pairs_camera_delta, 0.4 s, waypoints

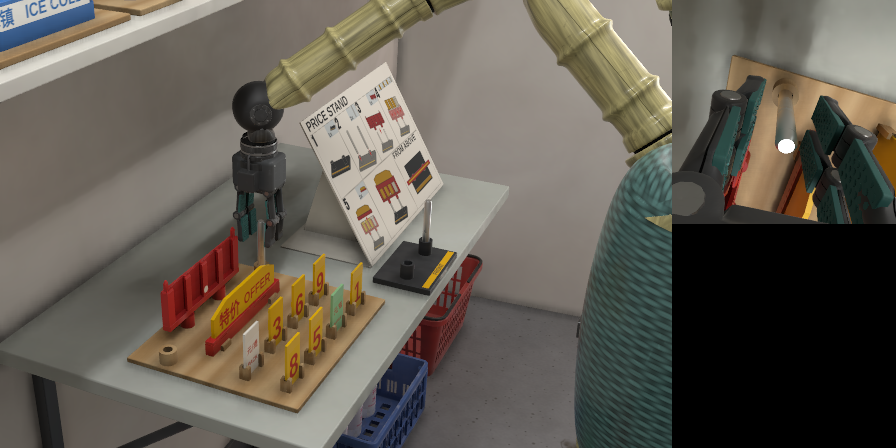R -135 11 1687, -2 90 44, 91 20 -37, 40. Base. Camera 866, 2 -89 -45

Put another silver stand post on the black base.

position x=+0 y=+0 z=+0 rotation rx=+0.0 ry=+0.4 rz=+0.2 grip=-40 | base forward=+0 left=+0 turn_left=+0.0
